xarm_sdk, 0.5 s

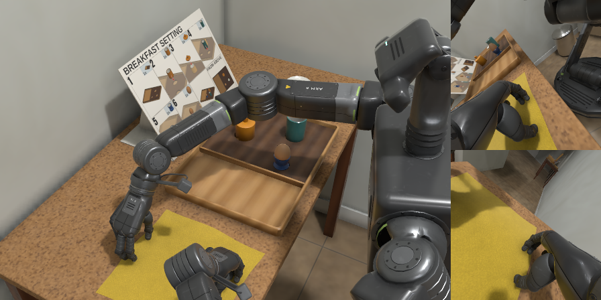R 591 71 815, 0 1 -100, 29 96 1, 51, tips 15 12 124, 24 78 126, 6 79 125, -10 40 66, -21 39 60. L 364 136 815, 0 -1 -100, 28 96 -1, 51, tips 15 -13 124, 24 -80 126, 6 -78 125, -10 -40 66, -21 -39 60. Base. Camera 227 711 1732, 17 -73 -66, -97 -23 0
right.set_servo_cartesian([591.3, 71.2, 815.0, 179.6, -0.1, 163.4])
right.set_gripper_position(455)
right.move_thumb(14.9, 12.4, 124.5)
right.move_index(24.1, 78.3, 125.8)
right.move_middle(6.3, 79.4, 125.2)
right.move_ring(-10.0, 40.2, 66.3)
right.move_little(-20.8, 39.0, 59.7)
left.set_servo_cartesian([364.2, 136.1, 814.8, -179.6, 0.2, 163.5])
left.set_gripper_position(452)
left.move_thumb(15.0, -13.0, 124.5)
left.move_index(23.7, -79.8, 125.5)
left.move_middle(6.5, -78.4, 125.3)
left.move_ring(-10.0, -40.3, 66.3)
left.move_little(-21.5, -39.1, 60.0)
base.move(0.0, 0.0, 0.0)

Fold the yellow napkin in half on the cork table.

right.set_servo_cartesian([591.4, 70.9, 813.7, 179.5, -0.2, 163.4])
right.set_gripper_position(191)
right.move_thumb(15.9, 31.4, 122.0)
right.move_index(23.1, 62.2, 124.3)
right.move_middle(6.3, 64.4, 123.8)
right.move_ring(-10.0, 40.2, 64.3)
right.move_little(-20.8, 39.0, 57.7)
left.set_servo_cartesian([364.0, 136.4, 812.9, -179.6, 0.1, 163.5])
left.set_gripper_position(278)
left.move_thumb(15.3, -25.4, 124.4)
left.move_index(23.5, -72.5, 125.4)
left.move_middle(6.5, -67.7, 124.8)
left.move_ring(-10.0, -40.3, 66.4)
left.move_little(-21.3, -39.1, 60.1)
base.move(-0.1, -0.1, 0.0)
